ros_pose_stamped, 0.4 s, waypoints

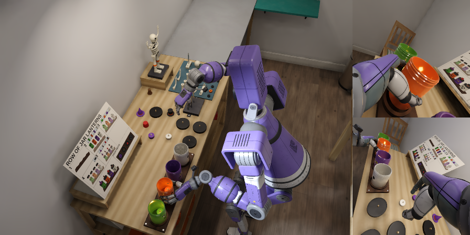R 469 -128 234, 0 0 -100, 57 82 0, 33, tips 15 14 125, 15 80 126, 7 44 74, -10 40 66. L 427 298 91, 92 -1 -38, -2 -100 0, 75, tips 16 -4 124, 20 -93 125, 4 -94 125, -13 -94 122. Base. Camera 54 939 1552, 26 -59 -77, -94 -34 -6
right_pose: {position: {x: 0.4693, y: -0.1279, z: 0.2344}, orientation: {x: 0.301, y: 0.954, z: -0.001, w: 0.002}}
right_gripper: {position: 0.0331}
right_thumb: {thumb_x: 0.0154, thumb_y: 0.0140, thumb_z: 0.1245}
right_index: {index_x: 0.0150, index_y: 0.0805, index_z: 0.1257}
right_middle: {middle_x: 0.0065, middle_y: 0.0437, middle_z: 0.0743}
right_ring: {ring_x: -0.0097, ring_y: 0.0404, ring_z: 0.0661}
left_pose: {position: {x: 0.4274, y: 0.2976, z: 0.0905}, orientation: {x: 0.831, y: -0.007, z: 0.556, w: 0.004}}
left_gripper: {position: 0.0749}
left_thumb: {thumb_x: 0.0155, thumb_y: -0.0036, thumb_z: 0.1244}
left_index: {index_x: 0.0202, index_y: -0.0933, index_z: 0.1254}
left_middle: {middle_x: 0.0035, middle_y: -0.0936, middle_z: 0.1253}
left_ring: {ring_x: -0.0133, ring_y: -0.0937, ring_z: 0.1218}
base: {forward: 0.0000, left: 0.0000, turn_left: 0.000}

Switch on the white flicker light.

right_pose: {position: {x: 0.4690, y: -0.1280, z: 0.2344}, orientation: {x: 0.301, y: 0.954, z: -0.001, w: 0.002}}
right_gripper: {position: 0.0329}
right_thumb: {thumb_x: 0.0155, thumb_y: 0.0138, thumb_z: 0.1246}
right_index: {index_x: 0.0151, index_y: 0.0806, index_z: 0.1257}
right_middle: {middle_x: 0.0065, middle_y: 0.0437, middle_z: 0.0744}
right_ring: {ring_x: -0.0098, ring_y: 0.0404, ring_z: 0.0656}
left_pose: {position: {x: 0.4266, y: 0.2981, z: 0.0750}, orientation: {x: 0.833, y: -0.005, z: 0.553, w: 0.007}}
left_gripper: {position: 0.0602}
left_thumb: {thumb_x: 0.0165, thumb_y: -0.0196, thumb_z: 0.1244}
left_index: {index_x: 0.0202, index_y: -0.0843, index_z: 0.1264}
left_middle: {middle_x: 0.0040, middle_y: -0.0879, middle_z: 0.1251}
left_ring: {ring_x: -0.0129, ring_y: -0.0911, ring_z: 0.1220}
base: {forward: 0.0000, left: 0.0001, turn_left: 0.000}
